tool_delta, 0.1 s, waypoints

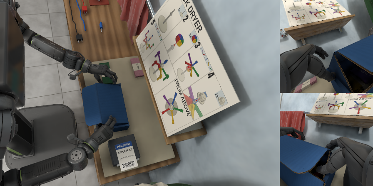R 22 929 276, 18 64 74, 75 -58 32, 52, tips 12 6 105, 19 69 105, 5 71 105, -8 34 56, -18 33 50. L 26 930 468, 64 66 -41, -73 68 -4, 52, tips 14 -8 104, 20 -73 105, 5 -73 105, -8 -34 55, -18 -33 50. Base. Camera 1056, 17 90 41, 98 -18 0

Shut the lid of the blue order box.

R510502491501516493499t501500500i500502500m499496500r500500500l500500500 L498503502499500500515t491515497i500501500m500500500l500500500 B500500500
